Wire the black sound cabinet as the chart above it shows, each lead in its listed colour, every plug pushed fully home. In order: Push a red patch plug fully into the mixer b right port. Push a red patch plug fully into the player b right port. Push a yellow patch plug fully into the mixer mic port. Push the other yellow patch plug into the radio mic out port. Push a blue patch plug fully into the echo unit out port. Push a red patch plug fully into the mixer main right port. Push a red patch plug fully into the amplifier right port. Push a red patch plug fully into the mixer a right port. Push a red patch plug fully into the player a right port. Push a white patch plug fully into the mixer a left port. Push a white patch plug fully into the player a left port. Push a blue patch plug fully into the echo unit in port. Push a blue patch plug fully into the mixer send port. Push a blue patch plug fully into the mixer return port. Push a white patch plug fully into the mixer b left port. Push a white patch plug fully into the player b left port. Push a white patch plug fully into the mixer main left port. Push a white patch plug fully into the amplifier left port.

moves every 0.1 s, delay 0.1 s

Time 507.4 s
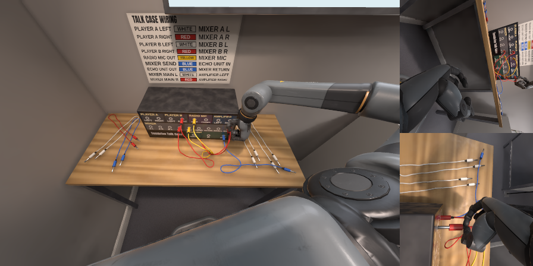C552 R538624346442574535556567451000t517535608i524550609m506545564r487542557e617544294 L468679231586480548534451420012t517474608i526434609m506456575r487460566e449597161 E484552

hold
R501499500
hold
hold
R500500501
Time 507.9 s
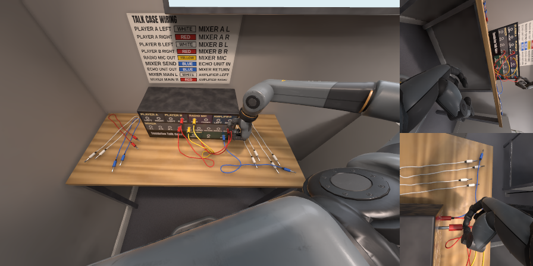C552 R539623346443574536556567451000t516535608i524550609m506545564r487542557e617543293 L468679231586480548534451420012t517474608i526434609m506456575r487460566e449597161 E484552

R501500505
R501500509
R500499511
R500499512t502507497i499493496
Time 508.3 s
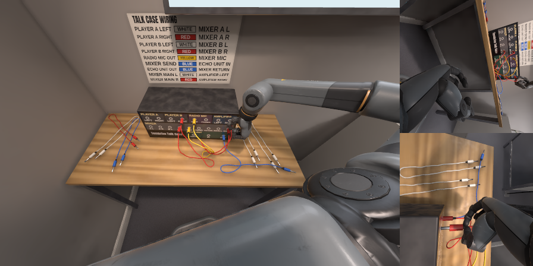C552 R539623348443574535556567451000t516536607i524550609m506545564r487542557e617544294 L468679231586480548534451420012t517474608i526434609m506456575r487460566e449597161 E484552

R500500511t502508496i499492495
R500500510t503509496i499491494
R500499511t503510495i499490493
R500499513t503511495i499489493r500501499
